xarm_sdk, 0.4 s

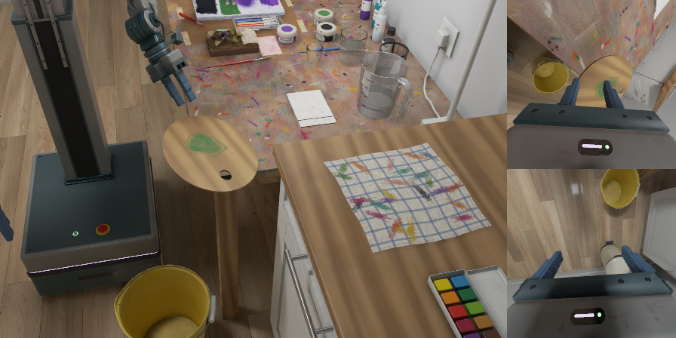R 710 -63 906, -4 7 -100, 3 100 7, 110. L 253 360 815, 50 39 -77, 55 55 63, 44. Camera 1356 294 1641, -69 16 -70, 21 98 2
right.set_servo_cartesian([709.5, -62.6, 905.8, 175.9, -2.2, 178.3])
right.set_gripper_position(850)
left.set_servo_cartesian([253.4, 360.2, 815.2, 140.7, 3.3, 132.4])
left.set_gripper_position(338)

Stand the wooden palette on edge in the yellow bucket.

right.set_servo_cartesian([709.8, -62.8, 905.6, 175.9, -2.2, 178.3])
left.set_servo_cartesian([230.5, 328.3, 784.9, 121.7, 5.0, 129.7])
